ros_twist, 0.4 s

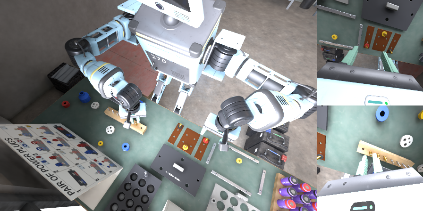R 454 24 94, 0 1 -100, 60 -80 -1, 16. L 377 360 174, -1 -1 -100, 1 -100 1, 68. Base. Camera 686 270 754, -47 -25 -85, -51 86 3

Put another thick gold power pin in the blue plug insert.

right_twist: {linear: {x: 0.000, y: 0.000, z: -0.085}, angular: {x: 0.00, y: 0.00, z: 0.00}}
right_gripper: {position: 0.016}
left_twist: {linear: {x: 0.000, y: 0.000, z: 0.000}, angular: {x: 0.00, y: 0.00, z: 0.00}}
left_gripper: {position: 0.068}
cmd_vel: {linear: {x: 0.000, y: 0.000}, angular: {z: 0.000}}
